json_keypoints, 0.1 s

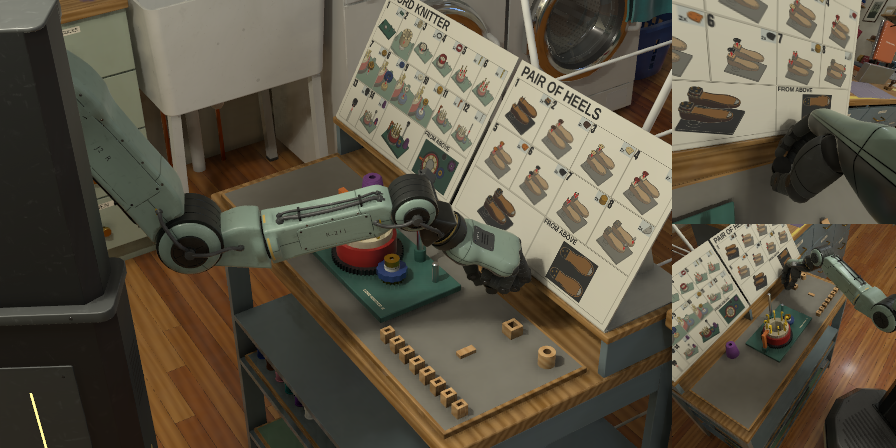R 212 -667 87, 34 -6 -94, -17 -99 0, 23, tips 20 35 148, 31 77 150, 8 78 149, -13 50 70. Base. Camera -1246 -459 1202, 83 3 -56, 0 -100 -5
{"arm": {"points": [171.7, -659.6, 199.5, 215.6, -645.3, 86.6, 208.3, -688.0, 86.7], "thumb": [19.5, 35.0, 148.0], "index": [30.9, 77.1, 149.6], "middle": [8.0, 77.7, 149.4], "ring": [-13.3, 49.7, 69.8]}, "base": [0.0, 0.0, 0.000]}

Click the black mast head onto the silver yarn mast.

{"arm": {"points": [189.3, -646.7, 254.6, 232.1, -638.9, 141.9, 227.3, -667.4, 141.8], "thumb": [20.7, 51.4, 143.5], "index": [29.6, 68.8, 147.4], "middle": [7.3, 69.7, 146.4], "ring": [-13.3, 50.1, 68.8]}, "base": [0.1, 0.0, 0.000]}
